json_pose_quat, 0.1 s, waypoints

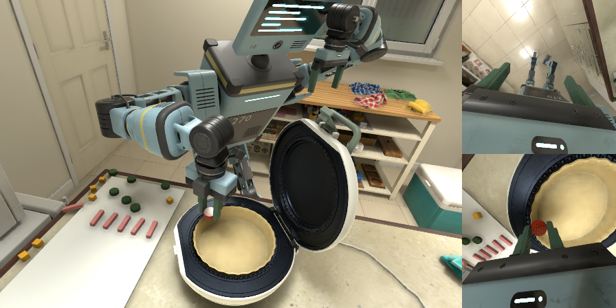R 507 -412 111, 1 0 -100, 90 43 1, 31. L 352 101 311, 0 0 -100, 0 -100 0, 110. Base. Camera 895 -635 571, -69 48 -55, 53 84 7
{"right": {"position": [0.507, -0.412, 0.111], "rotation": [0.002, 0.536, 0.844, 0.004], "gripper": 0.031}, "left": {"position": [0.352, 0.101, 0.311], "rotation": [0.000, 1.000, 0.000, 0.000], "gripper": 0.110}, "base": [0.000, 0.000, 0.000]}

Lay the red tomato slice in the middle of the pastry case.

{"right": {"position": [0.523, -0.407, 0.111], "rotation": [0.002, 0.530, 0.848, 0.004], "gripper": 0.030}, "left": {"position": [0.352, 0.100, 0.311]}}
